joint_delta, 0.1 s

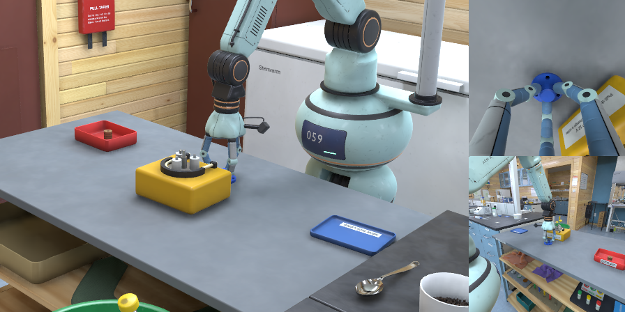R joints 1 40 104 0 31 -6, 494 -7 24, 1 0 -100, 100 9 1, 24, tips 0 -19 147, 18 10 147, -17 10 147. Torso joints 312. Base. Camera 1761 1098 680, -72 -61 -35, -66 75 5

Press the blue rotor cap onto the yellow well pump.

R500500500500500500482t500513493i486492491m516490491 B500500500
